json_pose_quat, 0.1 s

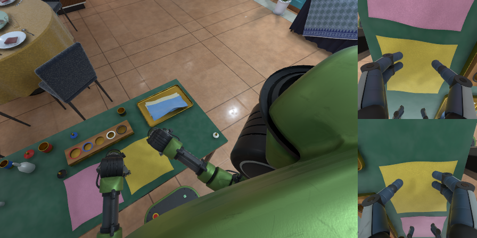R 400 -106 92, 0 0 -100, -100 1 0, 59, tips 0 -39 145, 12 38 146, -12 38 146. L 402 95 91, 0 0 -100, 100 -1 0, 59, tips 0 39 146, 12 -37 147, -12 -37 147. Base. Head -32 60. Camera 88 -36 902, 42 -27 -87, -53 -85 0
{"right": {"position": [0.400, -0.106, 0.092], "rotation": [0.002, 0.703, -0.711, 0.001], "gripper": 0.059, "thumb": [0.000, -0.039, 0.145], "index": [0.012, 0.038, 0.146], "middle": [-0.012, 0.038, 0.146]}, "left": {"position": [0.402, 0.095, 0.091], "rotation": [0.001, -0.712, -0.702, -0.002], "gripper": 0.059, "thumb": [0.000, 0.039, 0.146], "index": [0.012, -0.037, 0.147], "middle": [-0.012, -0.037, 0.147]}, "base": [0.000, 0.000, 0.000], "head": [-0.559, 1.047]}

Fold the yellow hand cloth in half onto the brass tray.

{"right": {"position": [0.399, -0.104, 0.076], "gripper": 0.060}, "left": {"position": [0.401, 0.097, 0.075], "gripper": 0.060, "thumb": [0.000, 0.040, 0.146], "index": [0.012, -0.038, 0.147], "middle": [-0.012, -0.038, 0.147]}, "head": [-0.557, 1.047]}
